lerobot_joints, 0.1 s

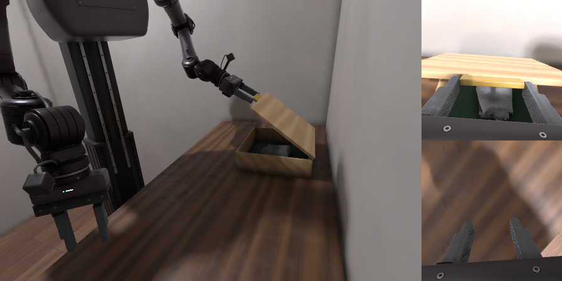R joints -18 8 2 103 -15 -77 46, 384 -272 103, 15 -8 -99, -51 -86 0, 46. L joints -59 50 -9 125 43 -20 40, 341 373 237, 84 26 -48, 29 -96 -1, 80. Torso joints 945. Base. Camera 773 -336 403, -64 68 -37, 75 66 -8
{"right_j1.pos": -17.6, "right_j2.pos": 8.0, "right_j3.pos": 2.2, "right_j4.pos": 103.4, "right_j5.pos": -14.7, "right_j6.pos": -76.9, "right_j7.pos": 46.1, "right_grip.pos": 42, "left_j1.pos": -58.6, "left_j2.pos": 49.5, "left_j3.pos": -8.9, "left_j4.pos": 124.8, "left_j5.pos": 43.4, "left_j6.pos": -20.5, "left_j7.pos": 39.9, "left_grip.pos": 73, "t1.pos": 944.9, "forward.pos": 0.0, "left.pos": 0.0, "turn_left.pos": 0.0}

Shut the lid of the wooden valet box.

{"right_j1.pos": -17.5, "right_j2.pos": 8.1, "right_j3.pos": 2.0, "right_j4.pos": 103.2, "right_j5.pos": -14.6, "right_j6.pos": -76.9, "right_j7.pos": 46.1, "right_grip.pos": 42, "left_j1.pos": -55.3, "left_j2.pos": 45.7, "left_j3.pos": -14.7, "left_j4.pos": 117.6, "left_j5.pos": 42.7, "left_j6.pos": -16.0, "left_j7.pos": 40.7, "left_grip.pos": 64, "t1.pos": 945.5, "forward.pos": 0.2, "left.pos": 0.0, "turn_left.pos": 0.0}
